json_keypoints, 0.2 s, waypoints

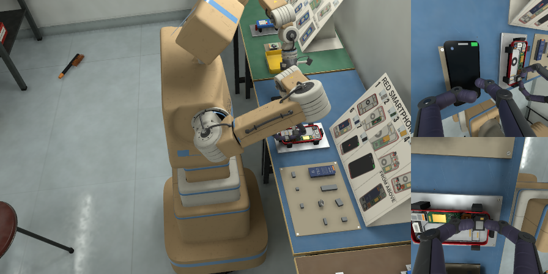R 316 -84 30, 0 0 -100, -100 1 0, 16, tips 0 -17 130, 0 15 131. L 371 104 73, 0 -47 -88, 0 -88 47, 0, tips 0 0 146, 0 -11 109. Base. Camera 24 -1007 1201, -1 64 -77, 99 -9 -9
{"right": {"points": [316.9, -83.6, 150.1, 334.4, -84.1, 30.0, 298.6, -83.9, 30.1], "thumb": [0.0, -17.2, 130.2], "index": [0.0, 15.3, 130.9]}, "left": {"points": [371.2, 161.2, 178.6, 371.5, 95.6, 77.6, 371.4, 113.2, 68.1], "thumb": [0.0, -0.2, 146.3], "index": [0.0, -11.3, 108.6]}, "base": [0.0, 0.0, 0.000]}

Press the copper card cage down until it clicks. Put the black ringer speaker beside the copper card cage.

{"right": {"points": [317.2, -83.7, 149.4, 327.4, -84.2, 29.4, 306.1, -84.0, 29.5], "thumb": [0.0, -15.7, 129.3], "index": [0.0, 12.3, 129.9]}, "left": {"points": [371.3, 160.9, 178.7, 371.6, 95.5, 77.6, 371.5, 113.1, 68.1], "thumb": [0.0, -0.4, 146.7], "index": [0.0, -11.5, 108.5]}, "base": [0.2, -0.1, 0.000]}
